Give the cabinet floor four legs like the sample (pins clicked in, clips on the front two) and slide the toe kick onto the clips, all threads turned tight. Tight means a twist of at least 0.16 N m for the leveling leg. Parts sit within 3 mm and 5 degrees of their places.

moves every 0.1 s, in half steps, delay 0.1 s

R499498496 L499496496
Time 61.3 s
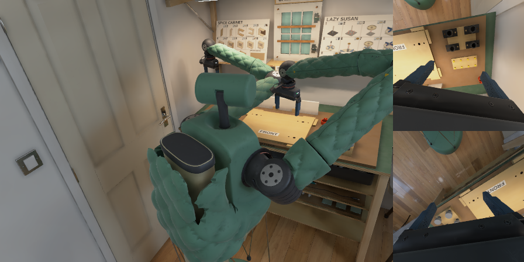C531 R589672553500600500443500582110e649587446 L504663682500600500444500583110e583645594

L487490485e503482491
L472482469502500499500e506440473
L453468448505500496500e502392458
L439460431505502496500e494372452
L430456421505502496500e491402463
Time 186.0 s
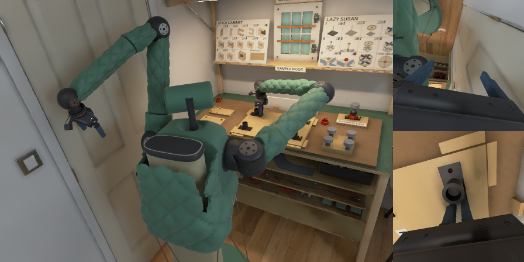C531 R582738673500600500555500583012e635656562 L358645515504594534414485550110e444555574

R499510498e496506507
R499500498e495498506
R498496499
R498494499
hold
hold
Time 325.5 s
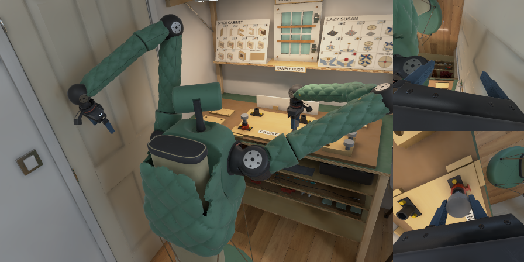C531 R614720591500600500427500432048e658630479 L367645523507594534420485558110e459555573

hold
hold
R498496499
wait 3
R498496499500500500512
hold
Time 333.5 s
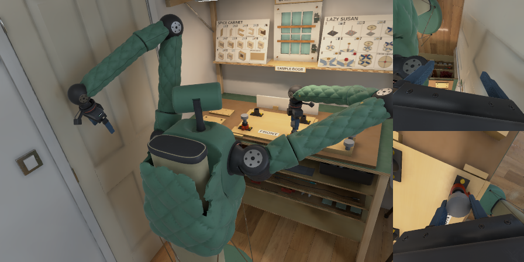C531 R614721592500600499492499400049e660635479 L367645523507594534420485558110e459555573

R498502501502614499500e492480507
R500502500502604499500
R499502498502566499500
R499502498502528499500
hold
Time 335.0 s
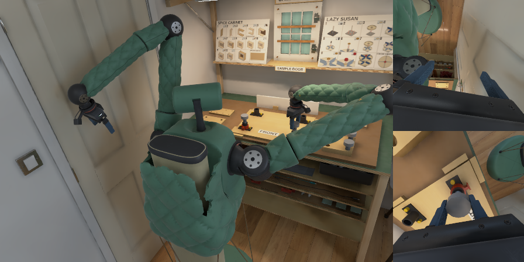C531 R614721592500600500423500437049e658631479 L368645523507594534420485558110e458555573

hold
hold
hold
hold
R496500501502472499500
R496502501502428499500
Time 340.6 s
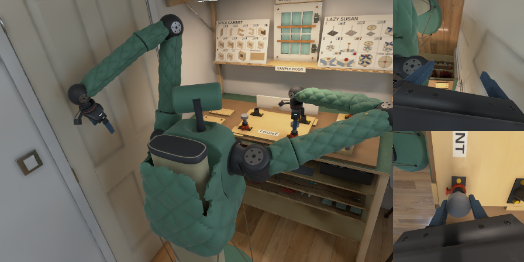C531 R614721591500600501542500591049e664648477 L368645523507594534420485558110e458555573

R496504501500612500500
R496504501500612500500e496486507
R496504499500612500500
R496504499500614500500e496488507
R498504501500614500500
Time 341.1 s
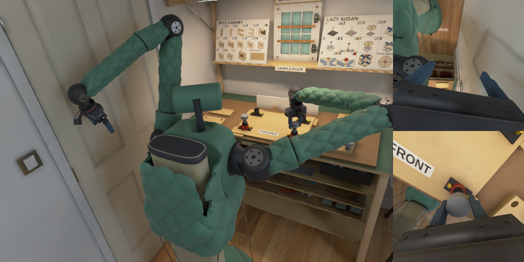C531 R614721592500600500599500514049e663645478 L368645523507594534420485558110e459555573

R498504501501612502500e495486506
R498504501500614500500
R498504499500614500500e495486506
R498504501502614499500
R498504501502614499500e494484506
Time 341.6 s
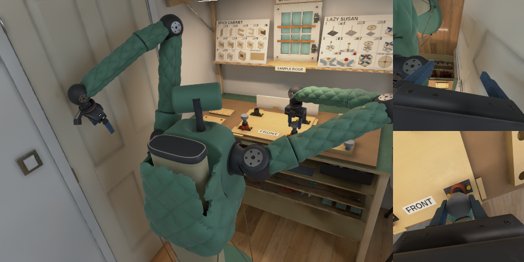C531 R614721592500600500557500418049e661640478 L367645523507594534420485558110e459555573

R498504501502614499500
R498504501500614500500e494482506
R498504501502612501500
R498504499502612499500e494482506
R498504499502612499500
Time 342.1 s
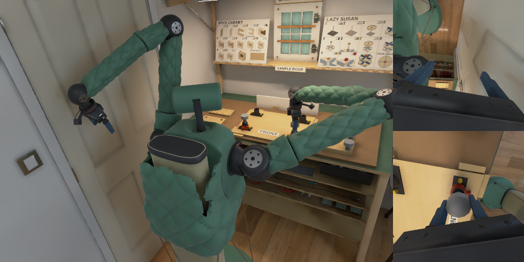C531 R614722592500600500471500404049e660636479 L368645523507594534420485558110e459555573

R498504499500586500500e494486508
R498504499500542500500
hold
hold
R498496499
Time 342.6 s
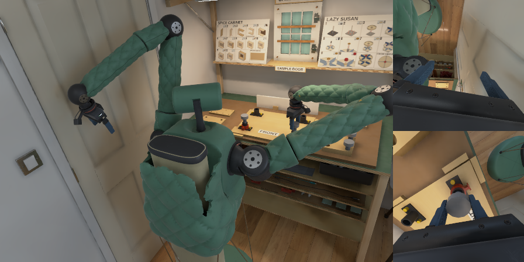C531 R614722592500600500423500436049e658632479 L368645523507594534420485558110e459555573

hold
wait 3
R496498499500500500511
hold
hold
hold
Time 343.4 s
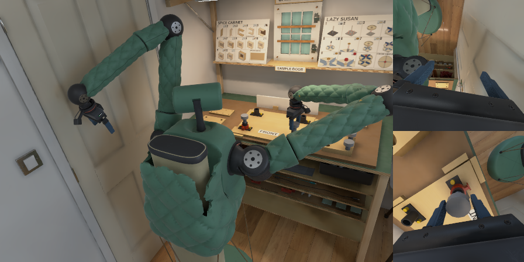C531 R614722592500600500423500436060e658632479 L368645523507594534420485558110e458555573

R498498501500480500500
R500500500500438500500
R499502498500404500500e509524501
R498500499502388499500
R496498499502386499500e507520502
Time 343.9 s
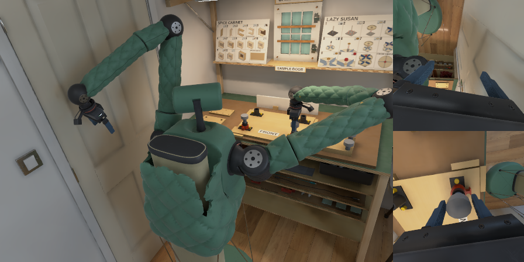C531 R614722592500600500460500408060e660635479 L368645523507594534420485559110e458555573

R498496499500386500500
R498496499500388500500e507518502
R498498501500390500500
R496496501500388500500
R498496499500388500500e506518505
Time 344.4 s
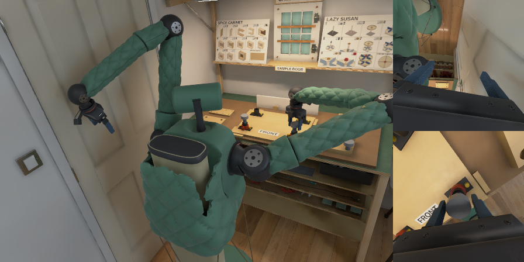C531 R614722592500600500557500418060e661640478 L367645523507594534420485558110e458555573

R498498499502388499500
R498496499502388499500e504514501
R498496499500388500500
R498496499500388500500e504516505
R498498501500390500500
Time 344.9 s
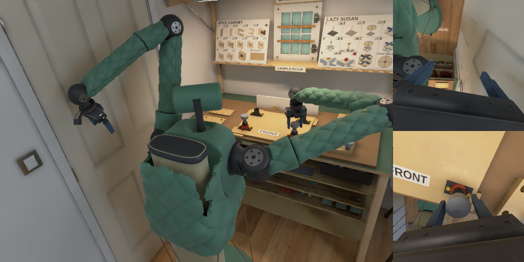C531 R614722592500600500600500505060e663644478 L367645523507594534420485558110e458555573

R498496501502388499500e504516505
R496496499502388499500
R496496499500386500500e504514505
R498498499499388498500
R498496501499386498500e504512505
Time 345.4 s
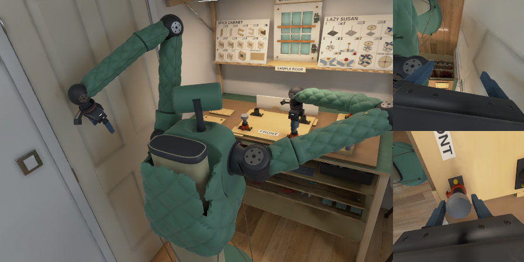C531 R614722592500600500550500586060e664648478 L368645523507594534420485558110e458555573

R498496499500386500500
R496496499500388500500e503512503
R498498499500388500500
R498496499500388500500e502512506
R498496499500386500500
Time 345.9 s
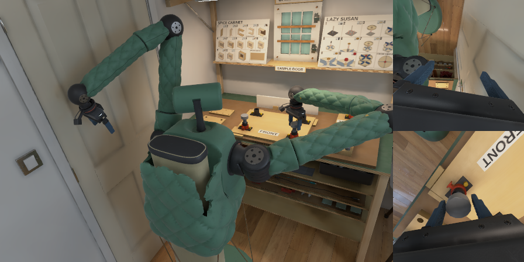C531 R614722592500600500453500589060e665652478 L368645523507594534420485558110e458555573

R496494501500388500500e502508506
R498498499500408500500
R498498499500452500500
R498498499500484500500
hold
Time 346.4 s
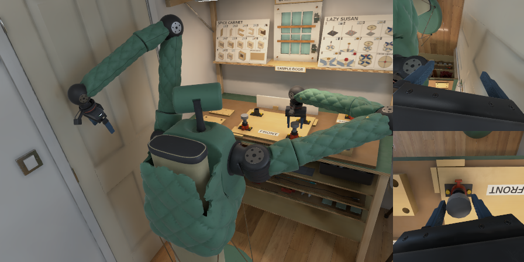C531 R614722592499600500406499535060e665654477 L368645523507594534420485558110e458555573

hold
R496496499500500500460
R498496499500500500460
R498496499499500498460
R498498499499500498460
R496498501500500500490
R498498501500500500490
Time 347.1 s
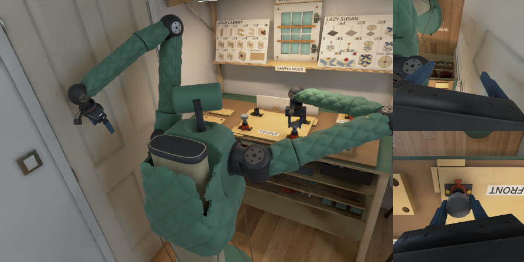C531 R614722592500600500406500535049e665654478 L368645523507594534420485558110e458555573

R498498499500508500490
R498500499499522498500
R498502499499546498500e499494504
R498502499500574500500
R498504499500594500500e497492505
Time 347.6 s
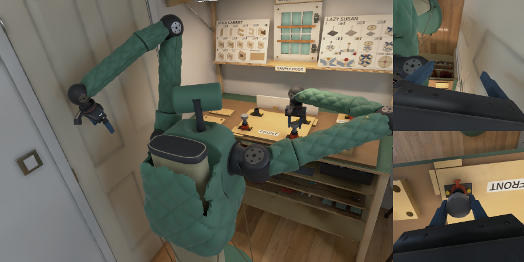C531 R614722592500600500413500550049e665653478 L368645523507594534420485558110e458555573

R498502499499604498500
R498502499500606500500
R498502499500604500500e497490505
R498502499500606500500
R498502499500606500500
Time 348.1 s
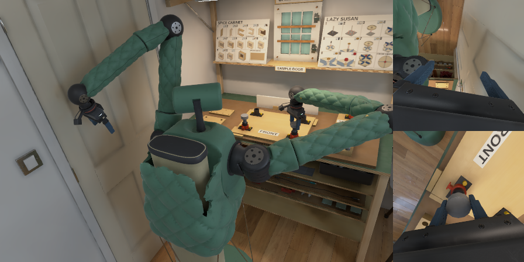C531 R614722592500600500493499600049e664650477 L368645523507594534420485558110e459555573

R498502499500606500500e497492505
R498502499498606501500
R498502499498604501500e496486507
R498502499500606500500
R496504499500608500500e496488507
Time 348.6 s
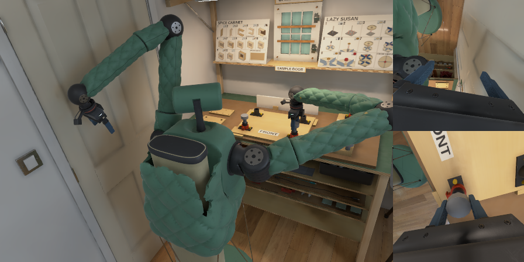C531 R614722592500600500569500573049e664648478 L368645523507594534420485558110e459555573

R498504499500604500500
R498502499501604502500e496492507
R498502499501604502500
R498504499500604500500e496488507
R496504499500604500500
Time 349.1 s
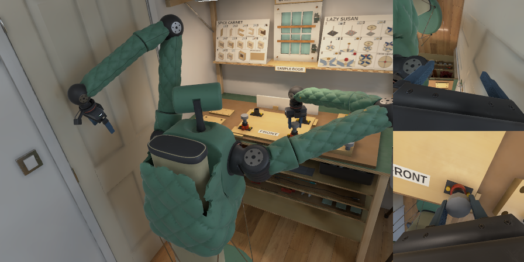C531 R614722592500600500599500487049e663644478 L368645523507594534420485558110e459555573

R496502499501592502500e497488503
R498502499501570502500
R498502499501548502500
R498502499501542502500
R496502499500542500500
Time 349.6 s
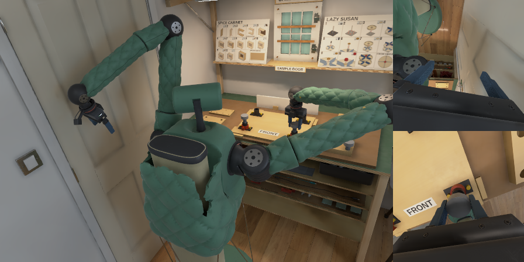C531 R614722592500600500564500423049e662641478 L367645523507594534420485558110e459555573

R496502499500540500500
R496502501501534502500
Re499498504
R498502499
hold
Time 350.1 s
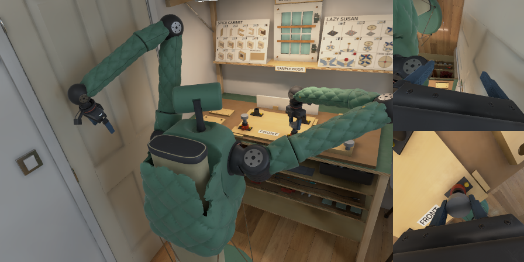C531 R614722592500600500544499410049e661640479 L368645523507594534420485558110e459555573

hold
R498498499500500500500
hold
hold
hold
R498496499
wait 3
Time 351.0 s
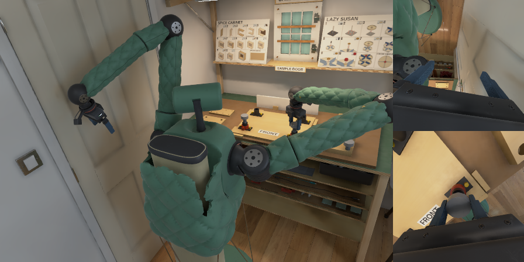C531 R614722592500600500544500410049e661640478 L368645523507594534420485558110e458555573

R498496499500500500512
hold
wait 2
R496494499
R496478501500502500500
R500456500500502500504
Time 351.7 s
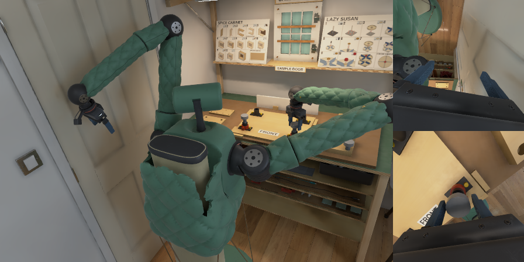C531 R614722591500600500544500410061e661640478 L368645523507594534420485558110e458555573

R515436493502494499500
R533434486502484499500
R561454475500476500500e504510453
R586478467500472500500e506522444
R600498463500468500500e508534439
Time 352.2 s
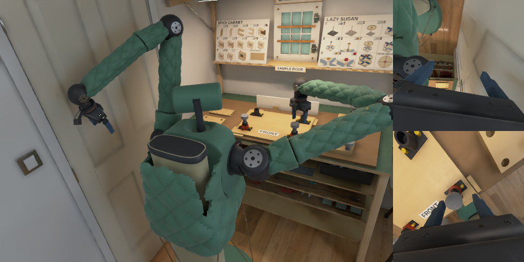C531 R621709589500600501552500414065e661639470 L367645523507594534420485558110e458555573

R600506463500468500500e508540445
R600506463499468498500e508540450
R599504461499468498500e504536453
R599504461499466498500e503532455
R597506462499468498500e502532460
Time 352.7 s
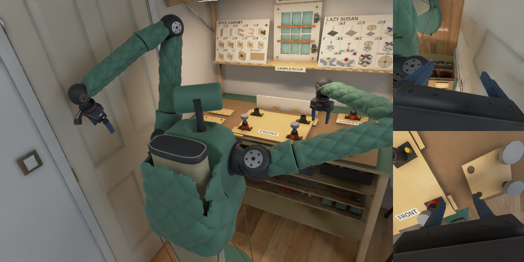C531 R648710579500600501574501432065e663648454 L368645523507594534420485558110e458555573

R600506463499468498500e502530464
R598506464500468500500e500524473
R594508465500470500500
R582512468499472498500
R563524474499478498500
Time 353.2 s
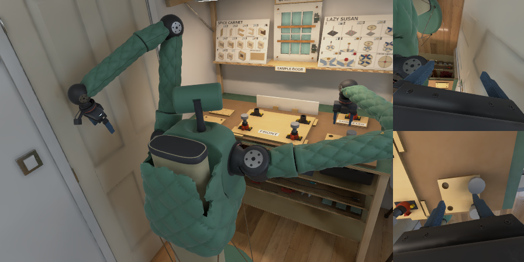C531 R674713570499600500590501456065e663656444 L368645523507594534420485558110e458555573

R541532485499482498500
R519532492
R505524496
hold
hold
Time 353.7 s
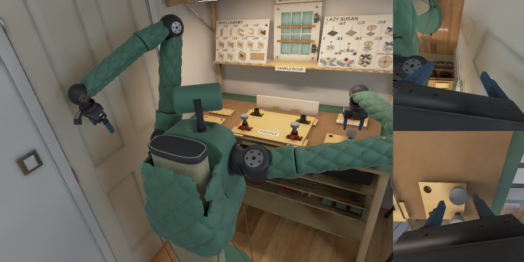C531 R684721566500600500595500468065e663660442 L368645523507594534420485559110e458555573

hold
hold
hold
R498498501
hold
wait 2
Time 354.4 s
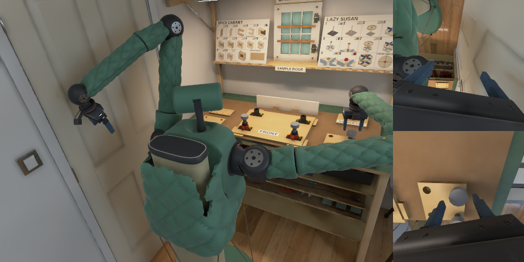C531 R684721566500600500595500468065e663660442 L368645523507594534420485558110e458555573

hold
R498514499502504499500
R498532501502506499500e502502506
R498540499
R498534501500502500500
R498528499
R498516499
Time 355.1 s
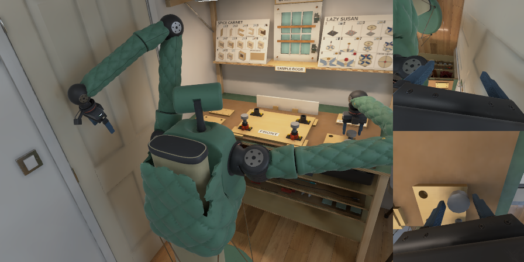C531 R684729566500600500594500465065e664661442 L368645523507594534420485558110e458555573

R496506499
hold
hold
R498496499500500500460
R498496499500500500460
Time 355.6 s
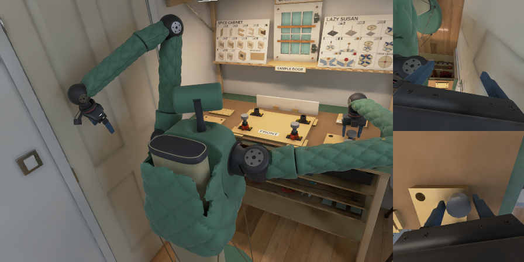C531 R684732566500600500594500465065e664662442 L367645523507594534420485558110e458555573

R498496499500500500460
R498496501499500498490
R498496501499500498490
R498496499500500500490
hold
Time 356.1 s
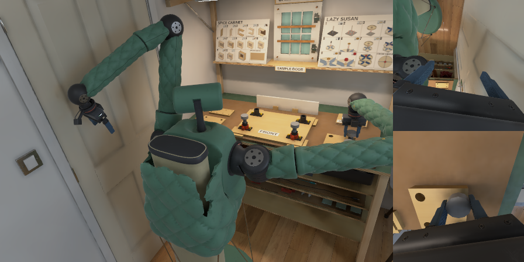C531 R684732566500600500594500465048e664662443 L368645523507594534420485558110e458555573

R498496499
hold
hold
hold
R498478499
R498462499
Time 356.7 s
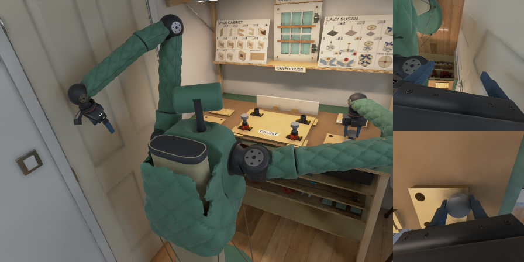C531 R684732566500600500594500465048e664662442 L368645523507594534420485558110e458555573

R496452501
R494448502500498500500
R490438509500488500500e499474517
R482434524500476500500e500470527
R467448548499468498500e503466551
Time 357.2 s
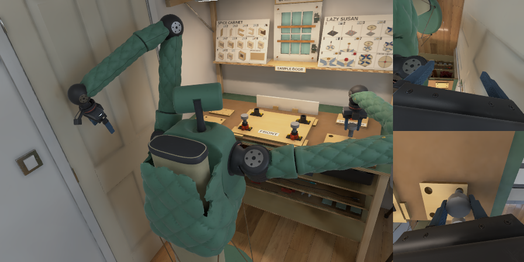C531 R683719568500600501595500470048e663659442 L368645523507594534420485558110e458555573

R454474568499466498500
R447486579500464500500
R445490582500462500500
R446492577500462500500e502476581
R443490580500462500500e499474586
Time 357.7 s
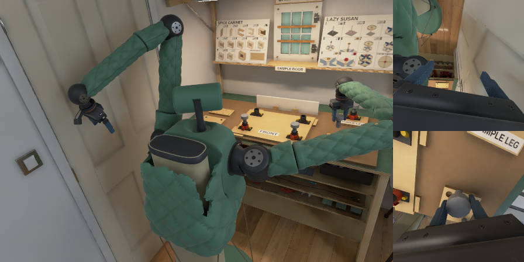C531 R672714586500600500600500502048e664652458 L368645523507594534420485559110e458555573

R444488578500464500500e497478585
R445490580502464499500e495484587
R445492582502462499500e493486586
R445492582500462500500e490486589
R447492579500464500500
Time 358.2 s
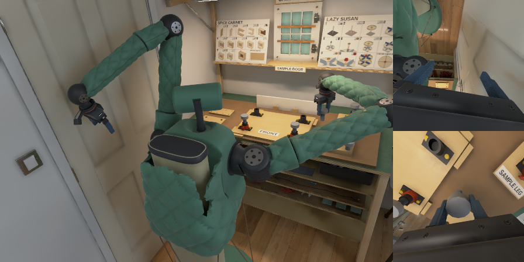C531 R658712607500600500594500535048e663646479 L367645523507594534420485559110e458555573

R447490579500464500500
R448490577502464499500
R449494572502466499500e482496583
R455500564500472500500
R465506548500480500500
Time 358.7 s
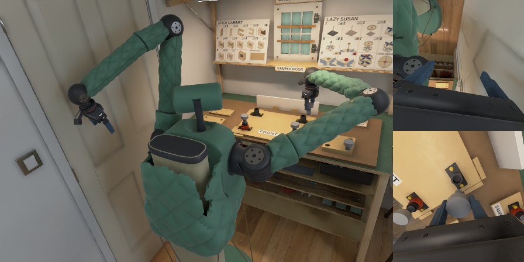C531 R645712629500600500577500564048e658643504 L367645523507594534420485559110e458555572

R478512530
R488514514
hold
hold
R498496499
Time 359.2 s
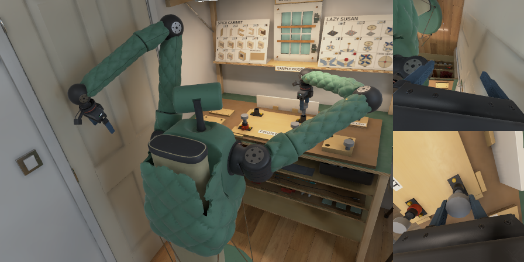C531 R642715633500600500574500567048e658644508 L368645523507594534420485559110e458555572

R498496499500498500500
hold
R498496499500500500500
hold
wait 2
R498504499
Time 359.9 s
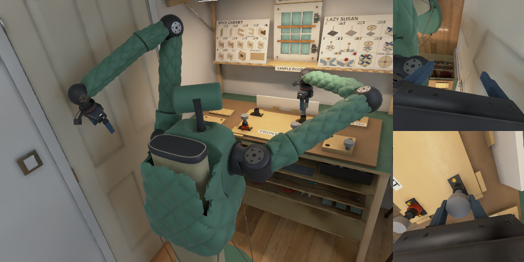C531 R642715633500600500574500568048e658644508 L368645523507594534420485558110e458555572

R498512501
R498516501
R498512499
R498510499
R498508499
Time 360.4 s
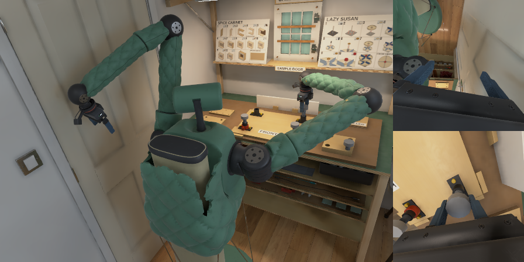C531 R642718633500600500574500568048e658646509 L368645523507594534420485559110e458555572

hold
hold
hold
R496500499502516499500
R496502499502536499500e497496509
R498502499500564500500
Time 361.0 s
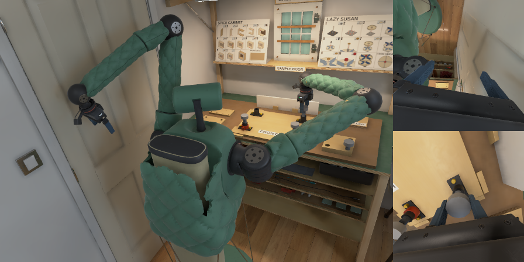C531 R642719633500600500576500565048e658647509 L368645523507594534420485558110e458555572

R498502501500590500500
R498502501500602500500e491484511
R498502499500606500500
R498502499501608498500
R498502499499604498500e491484511
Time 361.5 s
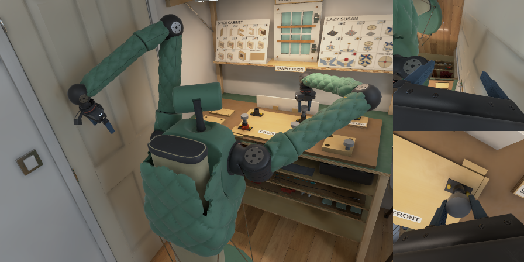C531 R642719633499600500600501494048e657642509 L367645523507594534420485558110e458555572

R498502499500608500500
R498502499499608498500
R498502499499608498500e488480514
R498502499500608500500
R498502499500608500500e484476517
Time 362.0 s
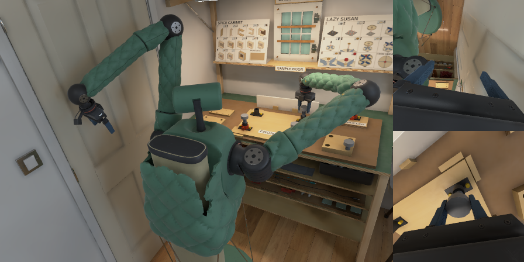C531 R642720633500600501555501417048e655637510 L368645523507594534420485558110e458555572

R498502499498606501500
R498502499498608501500
R498502499500608500500
R497502497500608500500e483474520
R497502497498608501500
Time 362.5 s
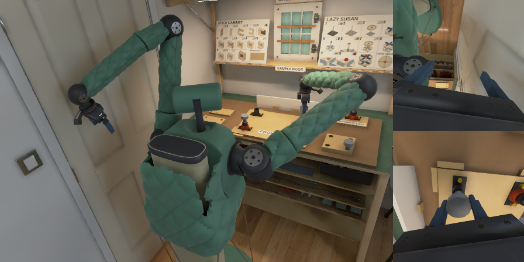C531 R642720633500600501465501406048e651630511 L368645523507594534420485558110e459555573

R498502499498606501500
R498502499499600502500
R497502497500564500500e486486517
R497502497500526500500
hold
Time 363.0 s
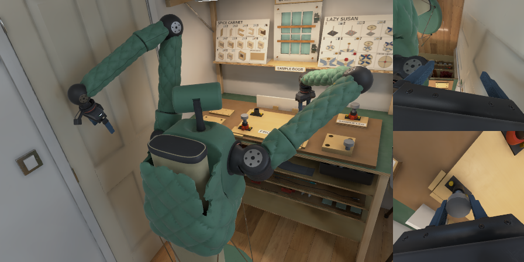C531 R642720633501600501407501465048e647622513 L367645523507594534420485558110e458555572

hold
R498496499500500500500
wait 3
R498496499500500500512
hold
hold
